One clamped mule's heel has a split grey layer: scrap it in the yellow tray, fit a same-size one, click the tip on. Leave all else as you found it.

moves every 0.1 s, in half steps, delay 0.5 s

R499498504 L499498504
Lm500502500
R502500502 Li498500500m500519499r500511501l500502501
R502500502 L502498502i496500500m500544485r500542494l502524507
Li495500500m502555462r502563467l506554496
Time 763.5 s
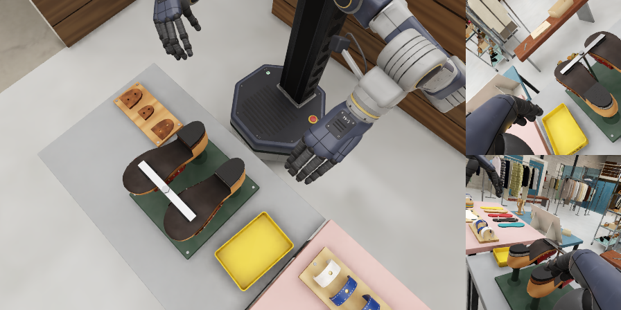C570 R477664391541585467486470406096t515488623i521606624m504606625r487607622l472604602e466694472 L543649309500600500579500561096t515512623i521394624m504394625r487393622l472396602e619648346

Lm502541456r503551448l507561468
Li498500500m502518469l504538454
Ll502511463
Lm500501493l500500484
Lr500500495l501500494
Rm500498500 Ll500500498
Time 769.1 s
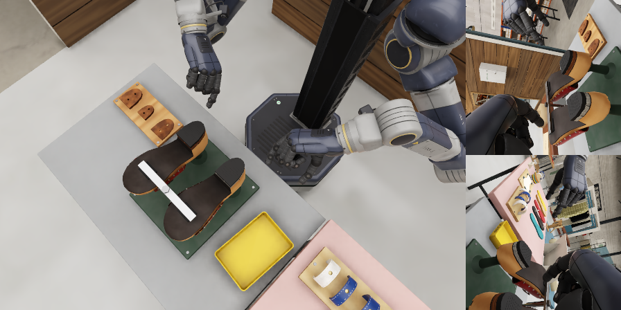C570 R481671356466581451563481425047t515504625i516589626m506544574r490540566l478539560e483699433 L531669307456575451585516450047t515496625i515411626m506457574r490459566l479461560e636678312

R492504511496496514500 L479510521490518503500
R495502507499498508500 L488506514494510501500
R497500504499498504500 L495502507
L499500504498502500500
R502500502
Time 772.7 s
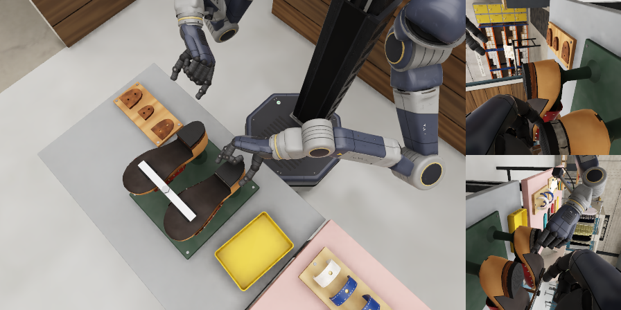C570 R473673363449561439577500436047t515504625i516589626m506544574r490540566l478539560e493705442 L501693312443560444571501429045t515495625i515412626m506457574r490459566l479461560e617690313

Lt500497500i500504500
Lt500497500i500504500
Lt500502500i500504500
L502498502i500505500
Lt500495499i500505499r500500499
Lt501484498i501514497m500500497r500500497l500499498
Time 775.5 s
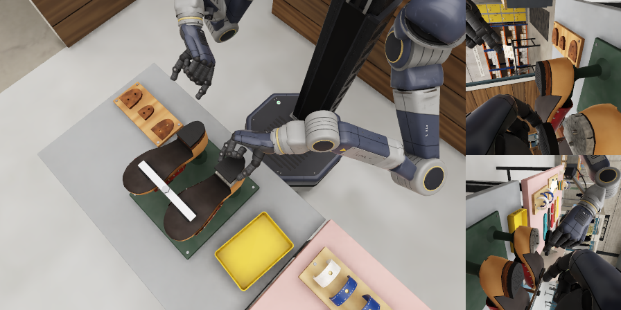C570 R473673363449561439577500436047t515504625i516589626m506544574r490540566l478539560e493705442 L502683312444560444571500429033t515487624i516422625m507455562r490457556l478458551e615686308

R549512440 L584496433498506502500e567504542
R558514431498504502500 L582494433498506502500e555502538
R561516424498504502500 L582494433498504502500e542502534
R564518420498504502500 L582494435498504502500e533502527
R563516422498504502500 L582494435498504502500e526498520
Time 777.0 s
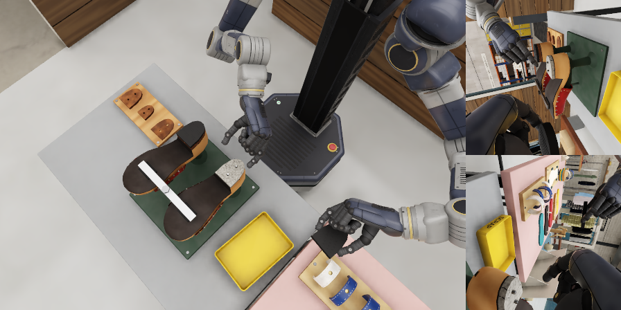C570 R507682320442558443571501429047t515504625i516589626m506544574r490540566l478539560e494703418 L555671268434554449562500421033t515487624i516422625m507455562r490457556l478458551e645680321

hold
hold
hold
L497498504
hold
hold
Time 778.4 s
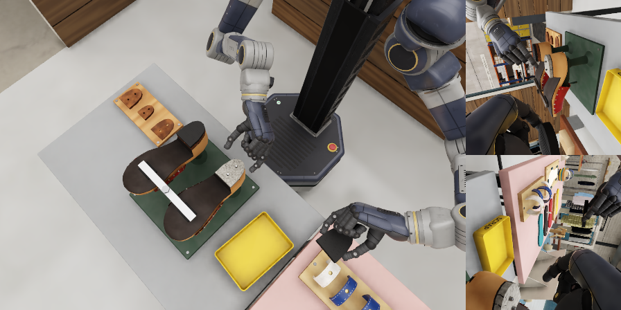C570 R507683318442558442571500429047t515504625i516589626m506544574r490540566l478539560e494702417 L556671267434554448561500421033t516487624i516422625m507455562r490457556l478458551e645680321

R489530492
R494522497
R498514502
hold
R500500502
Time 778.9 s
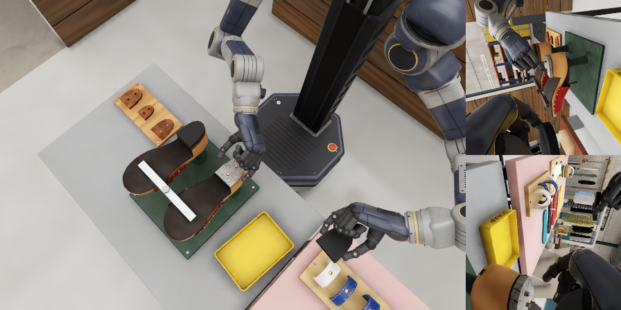C570 R502690313442558442571500429047t515504625i516589626m506544574r490540566l478539560e495703419 L556671267434554448561500421033t516487624i516422625m507455562r490457556l478458551e645680321

hold
hold
R502498502t500503500i500498500
Rt500504500i500497500
R501498504t500504500
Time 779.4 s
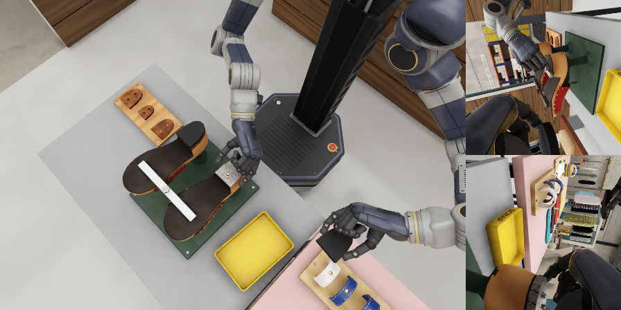C570 R501695312442557442571500429047t515504625i516589626m506544574r490540566l478539560e497705422 L556671267434554448561500421033t516487624i516422625m507455562r490457556l478458551e645680321

Rt500504500i500497500
Rt500504500i500497500
hold
Rt500503500i500497500
Rt499503500i499497500
Rt499503500i499497500
Rt500503500i500496500
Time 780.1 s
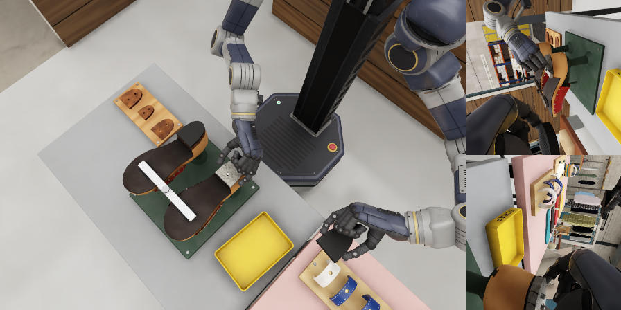C570 R501695312442557442571500429039t515510625i516585626m506544574r490540566l478539560e497705422 L556671267434554448561500421033t516487624i516422625m507455562r490457556l478458551e645680321

Rt500499500i500500499
Rt501505499i501495499m500500499r500500499l501500499
Rt501512499i501489499m500500497r500500497l501500497
Rt501516498i501485499
R502494502m500500497r500500497l501500497
R502488502t500517498i501483498m501500497r500500497l501500497
R500482502m501500497
R499480504t501517497m500500497r500500497l500500498
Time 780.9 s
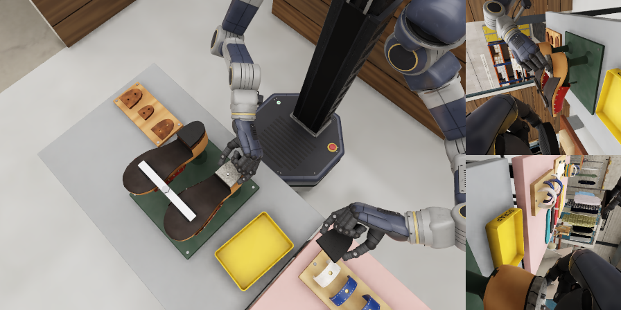C570 R501695312442557442571500429034t515513624i515581625m506544574r490540566l479539559e497705422 L556671267434554448561500421033t516487624i516422625m507455562r490457556l478458551e645680321

R499478504m500500497r500501497l500500498
R502472500
R507462493500502500500m500500497r500501498l500501498
R515456478500502498500
R531468452503506496500
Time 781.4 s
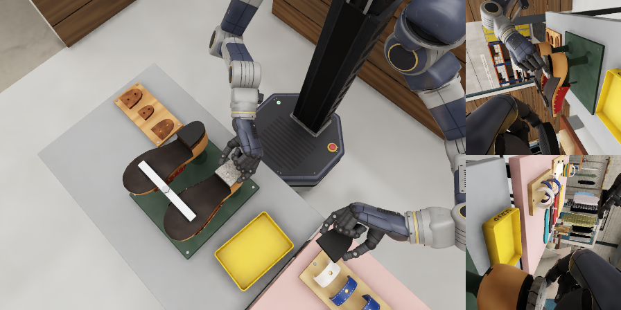C570 R501692312442557442571500429032t515514624i515579626m507544569r490540561l479539555e496704421 L556671267434554448561500421033t516487624i516422625m507455562r490457556l478458551e645680321

R548488428505508495500t501517498m500501498r500501499l500501499
R556500417505508495500
R554512415505508495500
R548530420503508496500r499501499l500501499
R540550427501506496500
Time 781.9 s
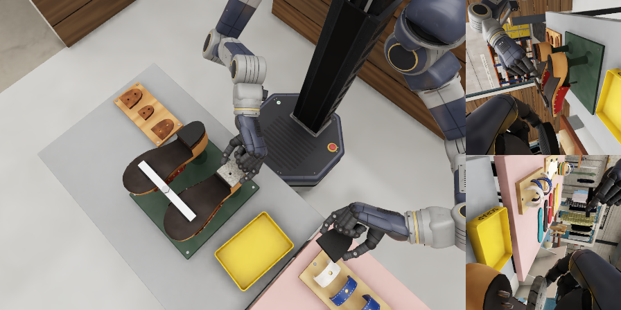C570 R504684308442558443570499428032t515515624i515579626m506544565r490541558l479540552e492699413 L556671267434554448561500421033t516487624i516422625m507455562r490457556l478458551e645680321

R531570438500502498500
R524584447
R518592458498500500500
R513592467
R507582479
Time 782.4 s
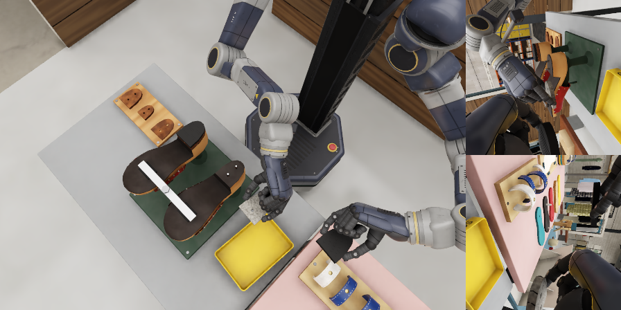C570 R517688286440564451563500423032t515515624i515579626m506545563r490542556l478541551e498688392 L556672267434554448561500421033t516487624i516422625m507455562r490457556l478458551e645680321

R504568488
R501548496
R500530502e500500500
R499514504
hold
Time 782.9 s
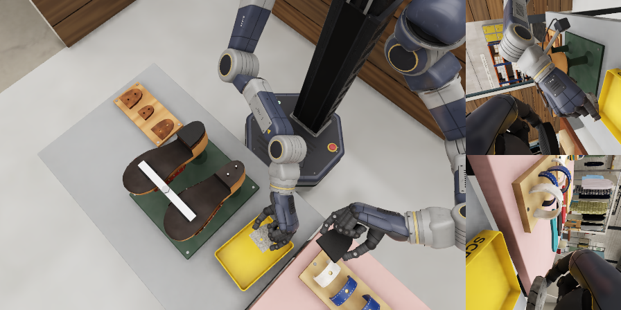C570 R523711272440564452562500422032t515515624i515579626m506545563r490542556l478542551e506688387 L556671267434554448561500421033t516487624i516422625m507455562r490457556l478458551e645680321

hold
hold
R499506504
R500516502
R502528502
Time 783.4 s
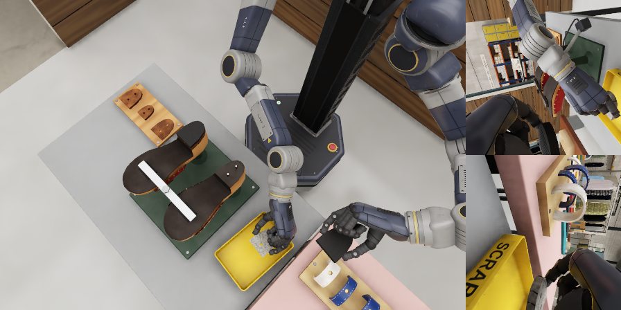C570 R523720271440564452563500422032t515515624i515579626m506545563r490542556l478542551e508689387 L556671267434554448561500421033t516487624i516422625m507455562r490457556l478458551e645680321

R502538502
R499544504502500500500
R499542504
R499532504500498500500
R499520504
R500508502
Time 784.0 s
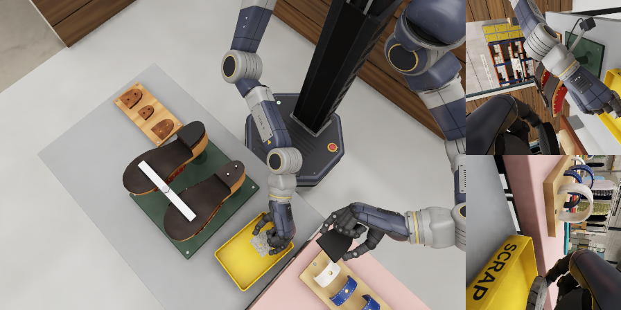C570 R523724271440564452563500422032t515515624i515579626m506545563r490542556l478542551e509689388 L556671267434554448561500421033t516487624i516422625m507455562r490457556l478458551e645680321

hold
hold
hold
hold
hold
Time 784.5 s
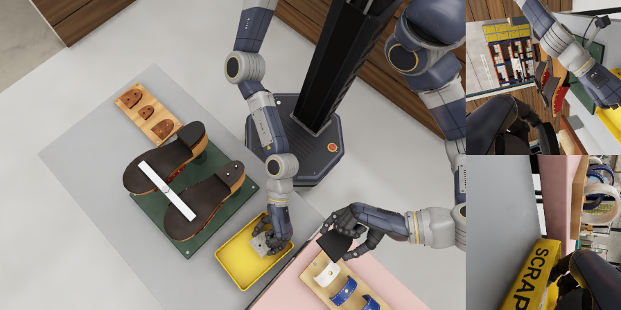C570 R523734271441565452563500423032t515515624i515579626m506545563r490542556l478542551e511690388 L556671267434554448561500421033t516487624i516422625m507455562r490457556l478458551e645680321

R501496504
hold
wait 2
Rt500508499i501491499
R500498502t500499500i500499500
Rt500499500i500502500
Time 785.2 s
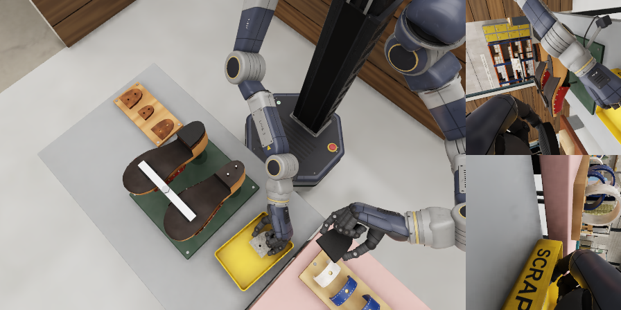C570 R523734271441565452563500423032t515515624i515579626m506545563r490542556l478542551e511690388 L556671267434554448561500421033t516487624i516422625m507455562r490457556l478458551e645680321

Rt500498500i500503500
Rt500497500i500504500
Rt500493500i500506500m500499503r500499502l500499501
Rt500495500i500504500m500500506r501497503l501497503
Rm500500506r500499506l500499504
R500492502m500500506r500499504l501499503
R499482504m500499505r500500503l501500506
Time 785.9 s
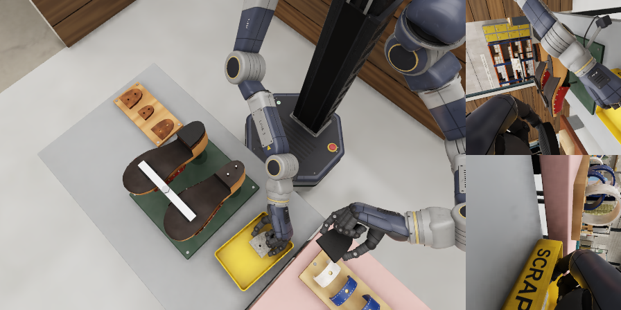C570 R523734271441565452563500423036t515512624i515582626m506545563r490542556l478542551e511690388 L556671267434554448561500421033t516487624i516422625m507455562r490457556l478458551e645680321

R499466504m500499504r500500502
R499448504r500500502
R503432519r500500502
R512428546m500500501r500500502 Lt501473495
R518436571r500500502
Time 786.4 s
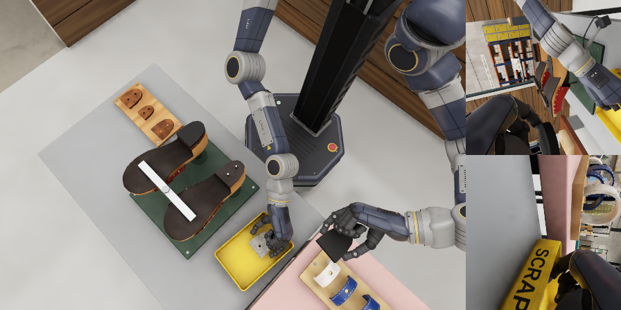C570 R523733271441565452563500423044t515507624i515587626m506544571r490540562l478540555e511690388 L556671267434554448561500421033t516487624i516422625m507455562r490457556l478458551e645680321

R522446588
R521456598
R518460601500502500500
R510464604
R496470604
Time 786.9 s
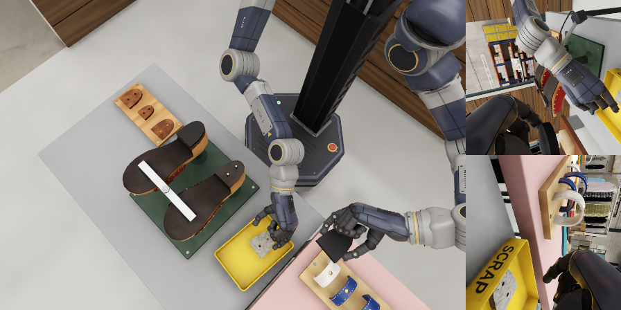C570 R525718277441565451564500423043t515507624i515587626m506543574r490540565l479540559e507692391 L556672267434554449561500421033t516487624i516422625m507455562r490457556l478458551e645680321

R477476604500500500500e502534575
R460480601
R446488595502500500500 L499498504
R435494590
R430498585502498500500
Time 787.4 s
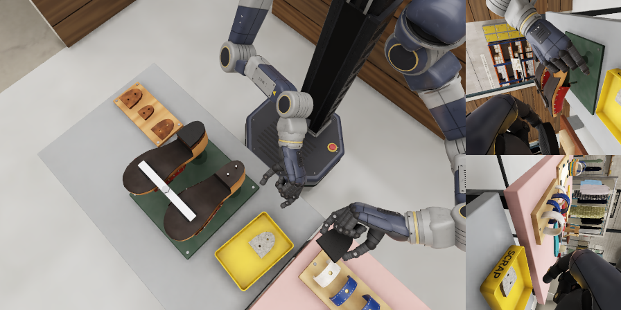C570 R529706304441564451564499423043t515507624i515587626m506543574r490540566l479540559e506702406 L556671267434554449561500421033t515487624i516422625m507455562r490457556l478458551e645680321

R424500580
R422500578500500502500
R422500580500500502500
R420502580500498500500
R420504580
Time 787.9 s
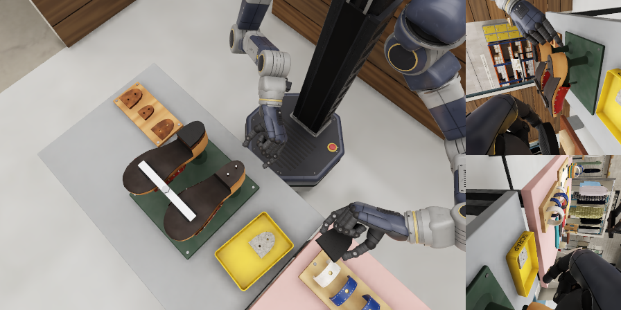C570 R516702329442565450565499424043t515507624i515587626m506543574r490540566l479540559e511711431 L556671267434554449561500421033t515487624i516422625m507455562r490457556l478458551e645680321

R419504577502498500500
R417506575
R413508573
R412510568500500500500
R410512566500498500500
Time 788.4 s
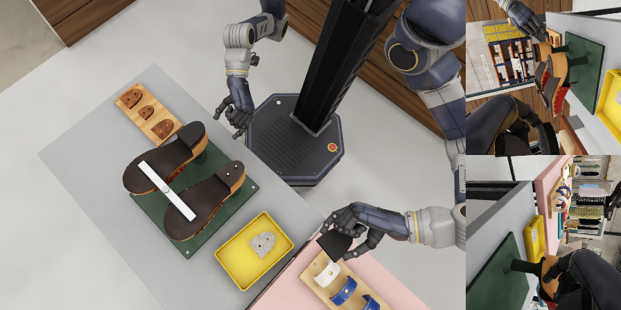C570 R496702350443564449566499425043t515507624i515587626m506543574r490540566l479540559e535713447 L556671267434554449561500421033t515487624i516422625m507455562r490457556l478458551e645680321

R408516564
R407518560502498500500
R407518556
R406520552
R406522550500500500500
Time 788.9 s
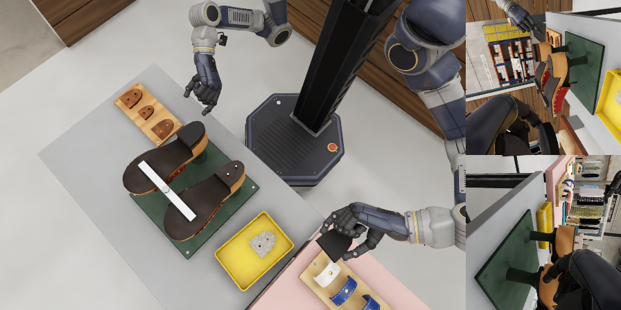C570 R473704369444564448568499426043t515507624i515587626m506543574r490540566l479540559e537713443 L556672267434554449561500421033t515487624i516422625m507455562r490457556l478458551e645680321

R407522548500498500500
R407522546e429484516
R416520541
R430518537500500502500
R448512527
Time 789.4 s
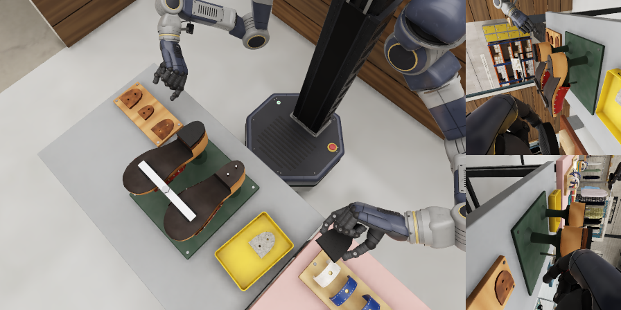C570 R447709384445565447569499428043t515507624i515587626m506543574r490540566l479540559e520713441 L556672267434554448561500421033t515487624i516422625m507455562r490457556l478458551e645680321

R465506517
R482502510502500500500
R495500505
R500500502500500500500 Lt503473494
R502500502
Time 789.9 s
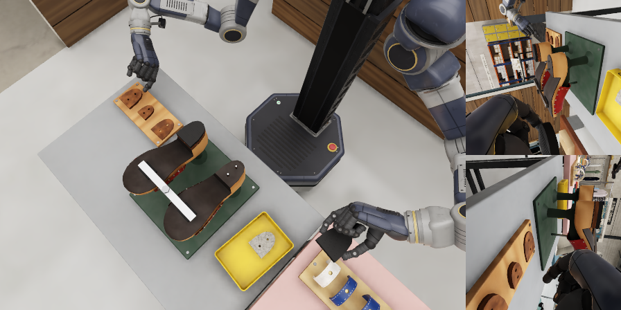C570 R425715395446564446570499429043t515507624i515587626m506543574r490540566l479540559e502709444 L556671267434554448561500421033t515487624i516422625m507455562r490457556l478458551e645680321

hold
hold
hold
R502502500
hold
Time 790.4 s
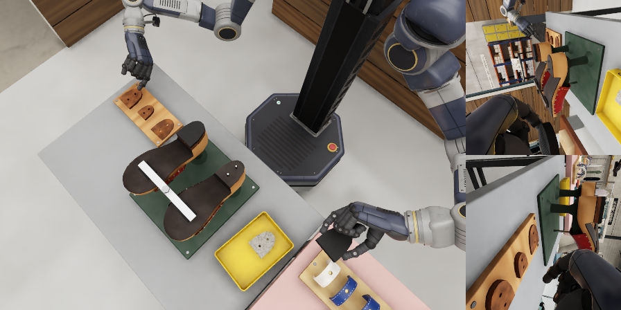C570 R421716397446564446570499429043t515507624i515587626m506543574r490540566l479540559e498707445 L556671267434554448561500421033t516487624i516422625m507455562r490457556l478458551e645680321

hold
hold
R498504498t500498500i500503500
R493510493
R488518488
R486528484500498500500
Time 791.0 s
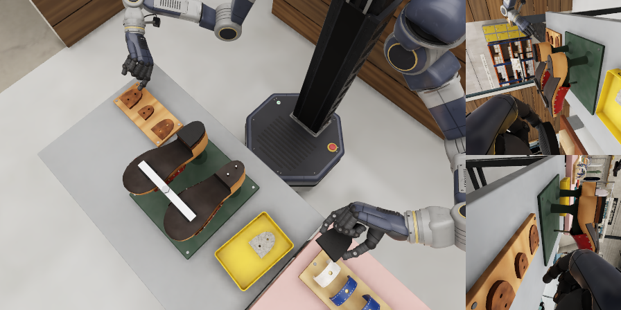C570 R421716397446564446570499429043t515507624i515587626m506543574r490540566l479540559e498708445 L556671267434554448561500421033t516486624i516422625m507455562r490457556l478458551e645680321

R483538479
R481544479 Lt501473495i502526494
R486544486
R493540493
R496528497
R500518500
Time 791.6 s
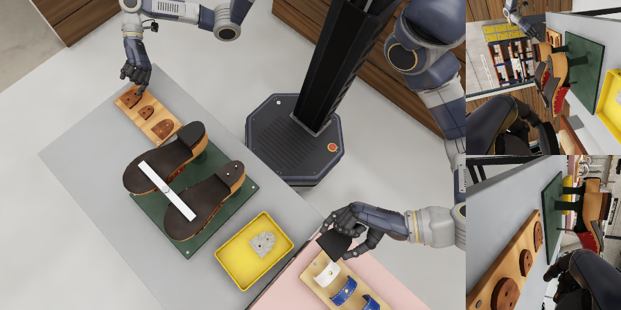C570 R419720394446564446571499429046t515505624i515590626m506543574r490540566l479540559e497707444 L556671267434554448561500421033t516486624i516422625m507455562r490457556l478458551e645680321

hold
hold
hold
R499500504t500504500i500497500 Lt500473494
hold
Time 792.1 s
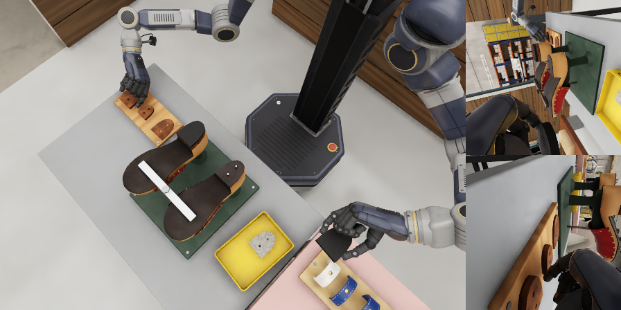C570 R415731390446564445571499430046t515505624i515590626m506543574r490540566l479540559e496707443 L556671267434554448561500421033t516487624i515422625m507455562r490457556l478458551e645680321

R499498504502500502500t500504500i500497500
Rt500504500i500496500
Rt500504500
Rt500504500i500496500
Rt500504500i500496500
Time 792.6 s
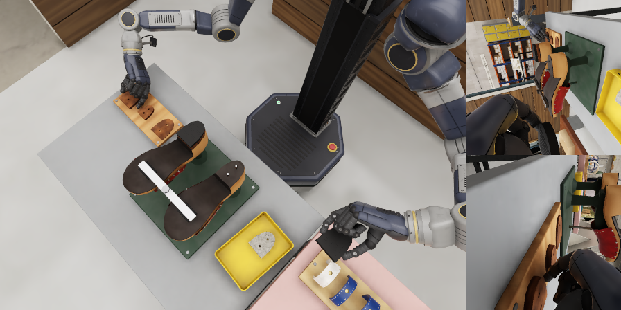C570 R415733390446564446571500429044t515506624i515588626m506543574r490540566l479540559e496707443 L556671267434554448561500421033t516486624i515422625m507455562r490457556l478458551e645680321

Ri500496500
Rt500503500i500496500
Ri501497500
Rt501508499i501491499m500500498r500501498l500500498
Rt501514498i501486498m500500497r500500497
Rt501515498i501485498m500500497l500500497
